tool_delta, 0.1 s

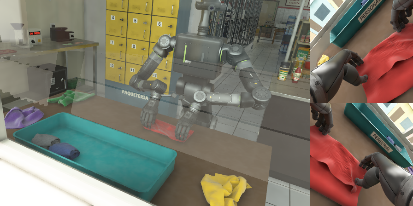R 36 645 1256, -1 100 -3, -40 -3 -92, 42, tips 15 18 124, 21 75 126, 4 75 125, -13 76 122, -28 78 109. L 199 646 1155, -1 100 -2, 63 3 77, 41, tips 15 -19 124, 21 -75 125, 5 -75 125, -13 -76 122, -28 -78 109. Base. Camera 1463, 3 38 92, 100 -9 0

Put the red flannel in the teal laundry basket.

R499499503500500500499t500500500i500500500m500500500r500500500l500500500 L500500502500500500502t500500501i500500500m499499500r500500500l500500500 B500500500
